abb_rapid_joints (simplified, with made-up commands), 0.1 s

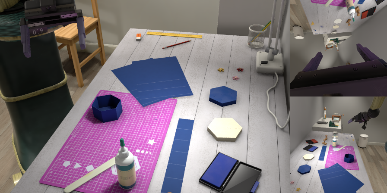R joints -50 28 -39 145 27 -41 12, 517 23 988, 82 -27 -50, 32 95 2, 110. Torso joints 642. Camera 1182 -91 1311, -72 36 -59, 48 88 -6
MoveAbsJ [-49.6,27.7,-38.9,145.4,26.7,-41.0,12.5], v10, fine, tool0;
g_MoveTo 110.0;
Set_torso [642.2];

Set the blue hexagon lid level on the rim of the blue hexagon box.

MoveAbsJ [-48.6,28.0,-37.0,145.3,26.1,-41.8,15.4], v80, fine, tool0;
